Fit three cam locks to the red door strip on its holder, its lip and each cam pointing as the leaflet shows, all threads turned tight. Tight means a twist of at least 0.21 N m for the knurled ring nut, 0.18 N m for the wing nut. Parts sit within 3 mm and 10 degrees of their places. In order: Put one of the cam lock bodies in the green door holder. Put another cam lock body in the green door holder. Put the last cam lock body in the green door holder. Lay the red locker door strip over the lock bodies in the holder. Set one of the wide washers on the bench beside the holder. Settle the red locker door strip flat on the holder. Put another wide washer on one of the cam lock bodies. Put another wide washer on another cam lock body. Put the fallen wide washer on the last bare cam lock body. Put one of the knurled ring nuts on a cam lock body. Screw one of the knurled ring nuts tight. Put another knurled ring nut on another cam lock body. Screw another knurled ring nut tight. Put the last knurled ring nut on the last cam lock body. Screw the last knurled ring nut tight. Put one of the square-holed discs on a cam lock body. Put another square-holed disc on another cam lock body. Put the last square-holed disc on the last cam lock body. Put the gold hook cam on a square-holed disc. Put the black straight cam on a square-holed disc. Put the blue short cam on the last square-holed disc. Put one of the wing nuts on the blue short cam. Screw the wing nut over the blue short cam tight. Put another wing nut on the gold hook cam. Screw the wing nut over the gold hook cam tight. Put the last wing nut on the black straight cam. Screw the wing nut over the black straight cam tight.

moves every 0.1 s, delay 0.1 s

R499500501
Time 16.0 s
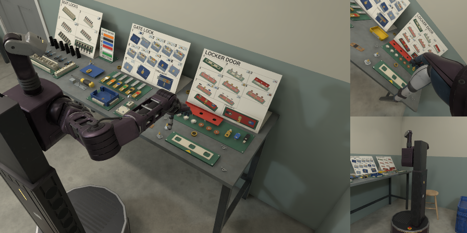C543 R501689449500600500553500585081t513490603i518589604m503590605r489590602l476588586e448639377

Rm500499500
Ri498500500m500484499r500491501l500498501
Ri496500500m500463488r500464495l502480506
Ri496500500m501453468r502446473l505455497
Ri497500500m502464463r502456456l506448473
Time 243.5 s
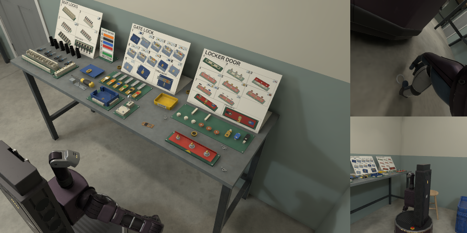C543 R447943459499600500420499560021t514516591i514563592m505537562r492534556l482533550e470844411

R500506500500500499500
R500502500
hold
R500500500
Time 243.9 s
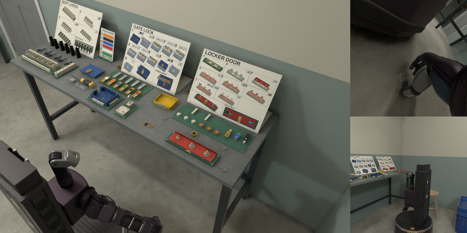C543 R447945459500600500420500560021t514516591i514563592m505537562r492534556l482533550e469846411

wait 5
R500501500
R500502500
R500504499
R500506499
R499506499
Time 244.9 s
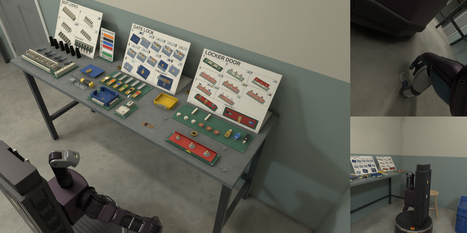C543 R448946459500600500420500560021t514516591i514563592m505537562r492534556l482533550e468847411

R499506500
R500504500
hold
hold
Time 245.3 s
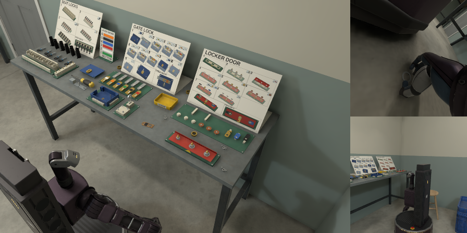C543 R448948459500600500420500560021t514516591i514563592m505537562r492534556l482533550e467849412

R500500500
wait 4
R500500500
R500501500
hold
hold
hold
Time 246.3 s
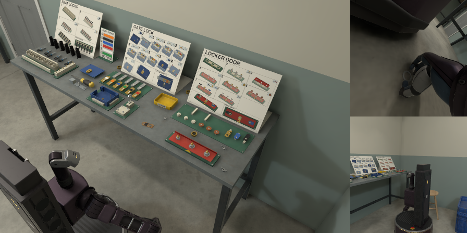C543 R448949459500600500420500560021t514516591i514563592m505537562r492534556l482533550e466849412

hold
R500501500
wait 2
R500501500
hold
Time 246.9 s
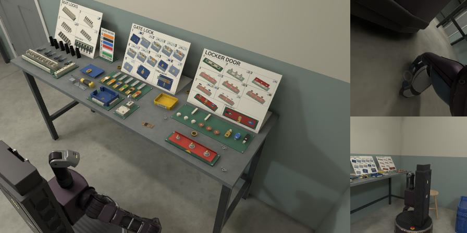C543 R448949459500600500420500560021t514516591i514563592m505537562r492534556l482533550e466849412

hold
R500501500
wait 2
R500500500500500500500t500505500i500495500
R500500500501500501500
hold
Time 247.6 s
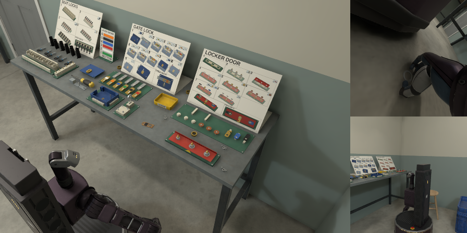C543 R447949459500600500420499560018t514518591i514561591m505537562r492534556l482533550e466850412

Ri501495500
Rt501502500i501495500
Rt501502500i501495500
Rt500499500i500499500
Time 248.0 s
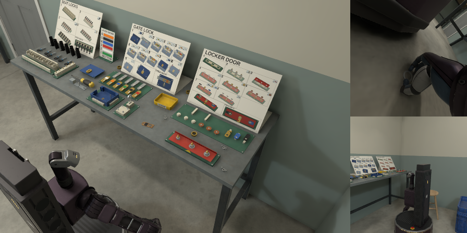C543 R447949459499600501420498560013t514520591i515556592m505537562r492534556l482533550e466850412

Rt500502498i500497498m500500499r500500498l500500499
Rm500500497l500500498
Rt500504499i500496499r500500497
Rm500500497l501500498
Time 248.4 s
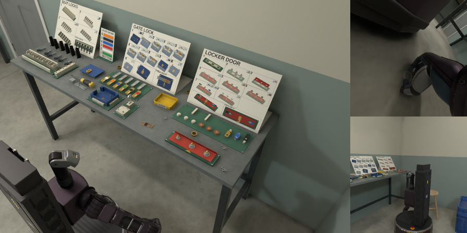C543 R448949459499600501420498560013t514520590i514556591m505537560r492533554l482533549e465850412

Rm500500497r500500498l501500498
Rr500500498
hold
hold
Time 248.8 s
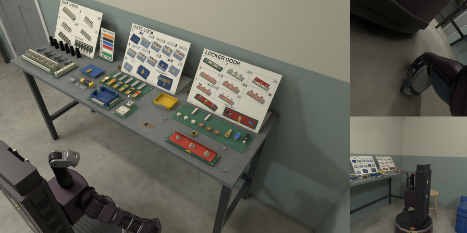C543 R448949459499600501420498560013t514521591i514556592m505537556r492534551l483533546e466850412

hold
Ri501495498m500500499r500501499l500501499
hold
R500499500
hold
Rr499501499
R499499500
R499498500
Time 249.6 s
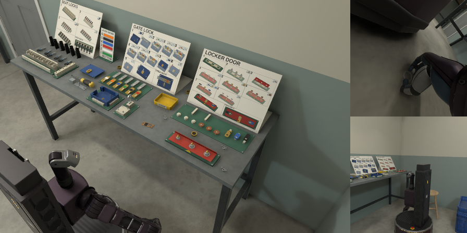C543 R448949459499600501420498560013t514521591i514556592m505537556r492535550l482534545e466850411

hold
hold
hold
R500498500
R500496500
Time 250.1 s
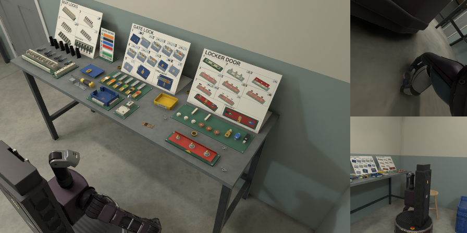C543 R447948459499600501420498560013t514521591i514556592m505537556r491535550l482534545e466849411

R500492500
R500488500
R501482500
R500478500
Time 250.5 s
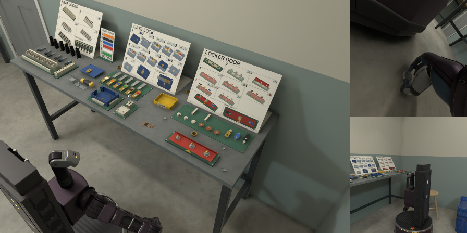C543 R447944459499600501420499560013t514521591i514556592m505537556r491535550l482534545e469846410

R500474499
R499470498
R499465497e515470492
R498461495499501500500
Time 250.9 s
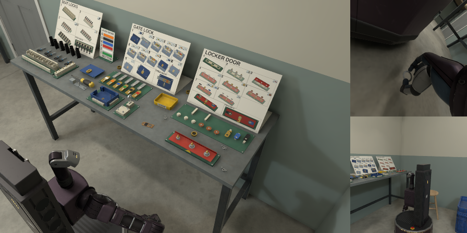C543 R447932458499600501420499560013t514521591i515556592m505537556r491535550l482534545e474836406

R498456494
R498454492
R498453491499501500500
R497453491
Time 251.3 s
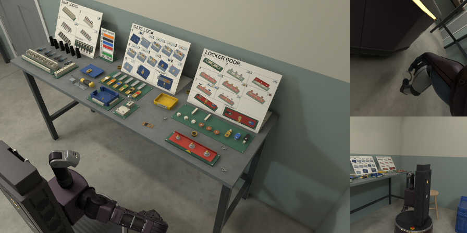C543 R446912454500600500421500561013t514521591i515556592m505537556r491535550l482534545e478822399

R497455491
R498460492
R498465493500501500500
R498470495
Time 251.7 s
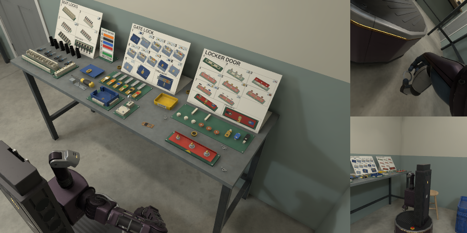C543 R446898451500600500421500562013t514521591i515556592m505537556r491535550l482534545e476813389

R498476496
R499482497
R499488497
R500492499
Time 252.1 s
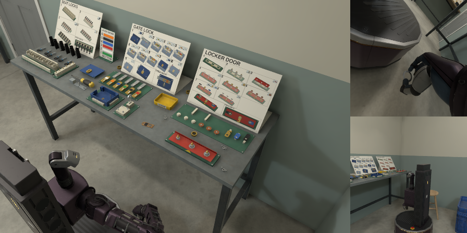C543 R445890450500600500422500562013t514521591i515556592m505537556r491535550l482534545e474809384

Rt499503498
R500499500
hold
hold
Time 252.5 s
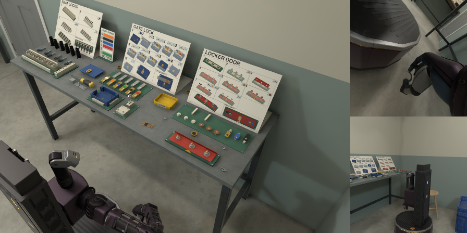C543 R445889450500600500422500562013t514521591i515556592m505537556r491535550l482534545e474809383

hold
R499499500
R499497500e501496501
R500493500e501492501
R500489501e501489501
R500486501e500487500
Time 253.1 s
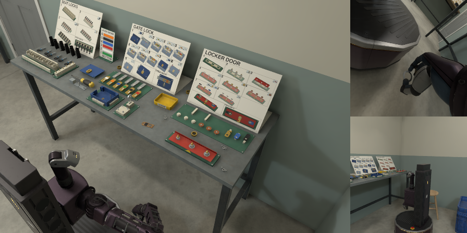C543 R445887450500600500422500562013t514521591i515556592m505537556r491535550l482534545e474806383

R500483500e500484500
R499480500e499482499
R499478500e499481498
R500478500e499481499
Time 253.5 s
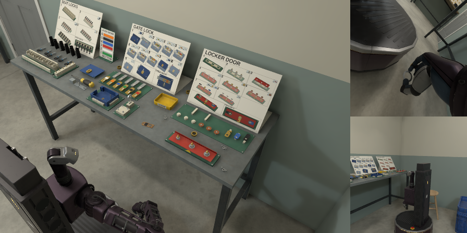C543 R445880450500600500422500562013t514521591i515556592m505537556r491535550l482534545e474799383

R500479500e500480499
R500482500e500482501
R500482501e500482500
R500482500e500482500
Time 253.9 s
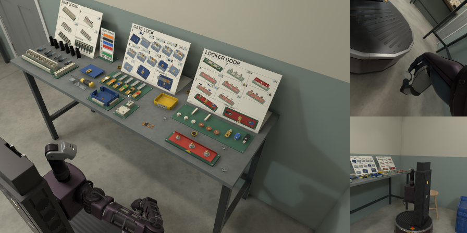C543 R445872450500600500422500562013t514521591i515556592m505537556r491535550l482534545e473792383

R499482500e500482500
R499482500e500482500
R500482501e500482500
R500481501e500482500
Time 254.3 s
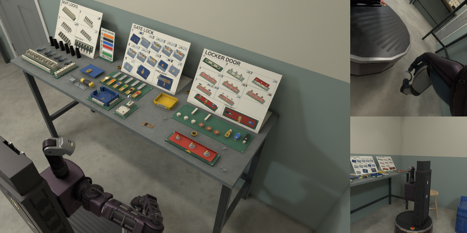C543 R445865450500600500422500562013t514521591i515556592m505537556r491535550l482534545e473784382

R500482500e500482500
R499482500e500482500
R500482500e500482500
R500481500e500482500
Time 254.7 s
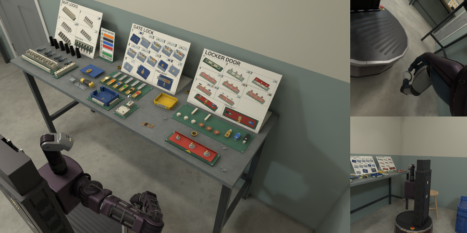C543 R445858450500600500422500562013t514521591i515556592m505537556r491535550l482534545e473777383

R500482500e500482500
R499483500e500483500
R499483501e499483500
R499481501e500482500
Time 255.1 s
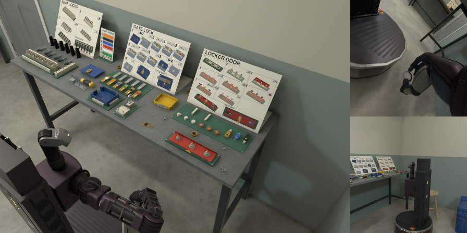C543 R445850450500600500422500562013t514521591i515556592m505537556r491535550l482534545e473770382

R500482500e500481501
R500480500e500480501
R500479500e500479500
R499478500e500479500
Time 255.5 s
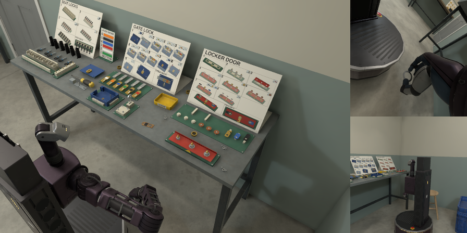C543 R445843450500600500422500562013t514521591i515556592m505537556r491535550l482534545e473762383

R499479500e500480500
R499480501e500481500
R500482501e500483500
R500484500e500484501
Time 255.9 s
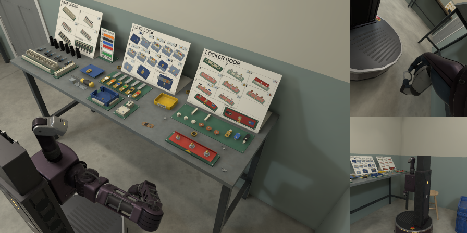C543 R445834450500600500422500562013t514521591i515556592m505537556r491535550l482534545e474754383

R500485500e500484500
R499484500e500484500
R499483501e500484500
R499483501e499484499
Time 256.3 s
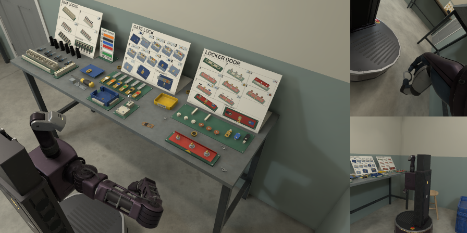C543 R445828450500600500422500562013t514521591i515556592m505537556r491535550l482534545e474748383

R500483500e500483500
R500482500e500482500
R500482500e500482500
R499483500e500483500
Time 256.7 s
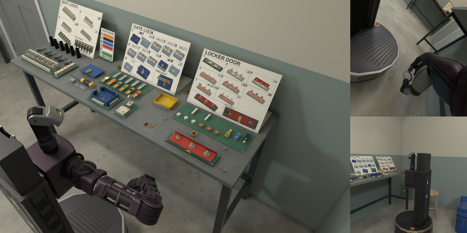C543 R445821450500600500422500562013t514521591i515556592m505537556r491535550l482534545e474741383

R499483500e499483501
R499481501e500482500
R499481501e500482500
R500481501e500482500
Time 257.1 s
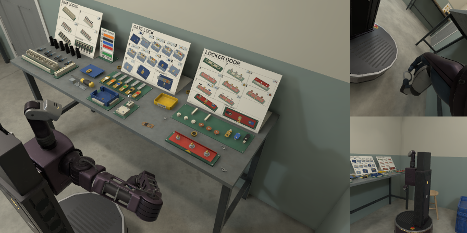C543 R445814450500600500422500562013t514521591i515556592m505537556r491535550l482534545e474734383

R500482500e500482500
R500482500e500482500
R499483500e499482500
R499481500e500481500
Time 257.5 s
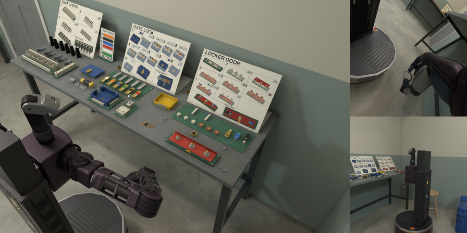C543 R445807450500600500422500562013t514521591i515556592m505537556r491535550l482534545e474727383

R499480500e500480500
R500480501e500481500
R499481501e500482500
R499482500e500482500
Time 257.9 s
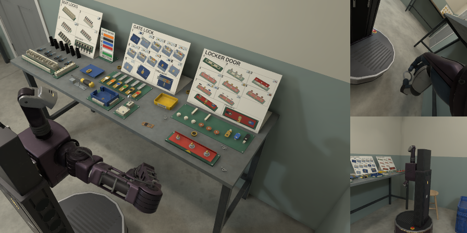C543 R445799450500600500422500562013t514521591i515556592m505537556r491535550l482534545e474719383

R499482500e500482500
R500483500e500483500
R500484501e499484501
R500487501e501484502
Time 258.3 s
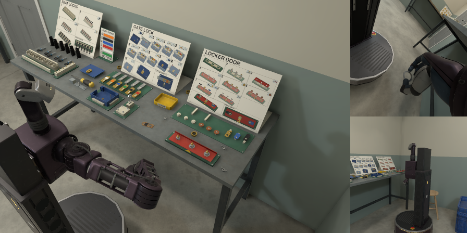C543 R445792450500600500422500562013t514521591i515556592m505537556r491535550l482534545e474712383

R499491500e501487503
R499494500
hold
R499499501
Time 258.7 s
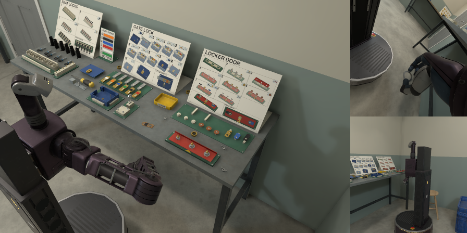C543 R445789450500600500422500562013t514521591i515556592m505537556r491535550l482534545e474709383

hold
hold
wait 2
R499496500e500497500
R500492500e499492500
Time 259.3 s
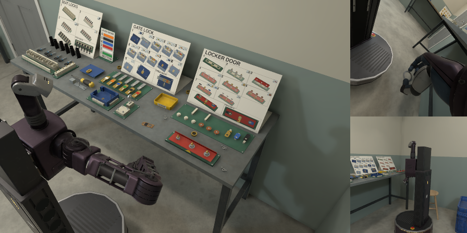C543 R445789450500600500422500562013t514521591i515556592m505537556r491535550l482534545e474708383

R500488501e500488500
R499485500e500485500
R499482501e500483499
R499477500e499481497
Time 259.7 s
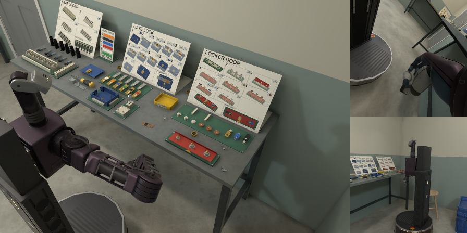C543 R445784450500600500422500562013t514521591i515556592m505537556r491535550l482534545e474703383

R499477500e498481497
R499479500e499482498
R499483501e500483500
R500483501e500483500
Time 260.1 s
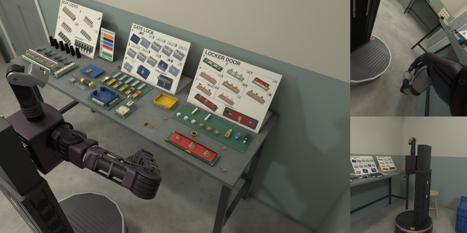C543 R445775450500600500422500562013t514521591i515556592m505537556r491535550l482534545e474695383

R500483500e500483500
R500482500e499482500
R499482501e500482500
R499482501e500482500
